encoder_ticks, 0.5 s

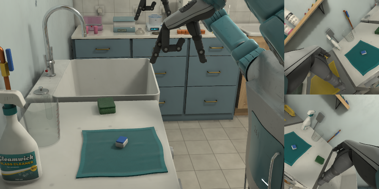R joints 157 68 -88 95 98 -107 29, 430 -393 385, 0 0 -100, 100 0 0, 72, tips 15 -12 123, 16 105 124, 6 44 74. L joints 151 15 -82 98 103 -100 85, 410 9 358, 0 0 -100, -100 0 0, 72, tips 15 12 123, 16 -105 124, 6 -44 74. Torso joints 204. Camera 537 678 567, -6 -91 -41, -100 6 0
3834,2824,1043,3134,3167,833,2372,72,15,-12,123,16,105,124,6,44,74,3770,2223,1120,3161,3216,913,3009,72,15,12,123,16,-105,124,6,-44,74,204

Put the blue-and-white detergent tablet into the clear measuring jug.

3690,2830,1284,3165,3124,747,2395,72,15,-12,123,16,106,124,6,44,74,3715,2204,1236,3189,3161,813,3057,72,15,12,123,16,-106,124,6,-44,74,161
